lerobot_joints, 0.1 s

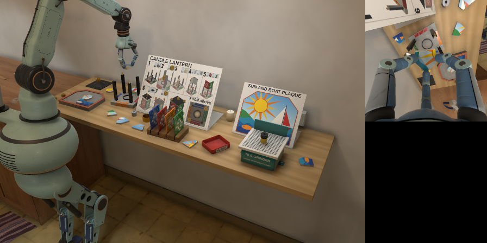R joints 13 16 101 2 56 -144, 457 -104 226, 0 0 -100, -64 77 0, 42, tips 0 -29 146, 25 15 146, -25 14 146. Torso joints 285. Base. Camera -873 -1151 848, 76 41 -51, 47 -88 -2
{"j1.pos": 12.9, "j2.pos": 16.3, "j3.pos": 100.9, "j4.pos": 2.0, "j5.pos": 55.6, "j6.pos": -143.7, "grip.pos": 29, "thumb_x.pos": 0.0, "thumb_y.pos": -28.6, "thumb_z.pos": 146.4, "index_x.pos": 25.3, "index_y.pos": 14.6, "index_z.pos": 146.5, "middle_x.pos": -24.7, "middle_y.pos": 14.5, "middle_z.pos": 146.2, "t1.pos": 285.2, "forward.pos": 0.0, "left.pos": 0.0, "turn_left.pos": 0.0}

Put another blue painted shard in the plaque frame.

{"j1.pos": 13.0, "j2.pos": 16.3, "j3.pos": 100.9, "j4.pos": 2.1, "j5.pos": 55.6, "j6.pos": -143.8, "grip.pos": 19, "thumb_x.pos": 0.0, "thumb_y.pos": -22.1, "thumb_z.pos": 144.5, "index_x.pos": 16.8, "index_y.pos": 9.4, "index_z.pos": 143.6, "middle_x.pos": -16.8, "middle_y.pos": 10.0, "middle_z.pos": 143.5, "t1.pos": 285.3, "forward.pos": 0.8, "left.pos": 7.3, "turn_left.pos": 0.0}
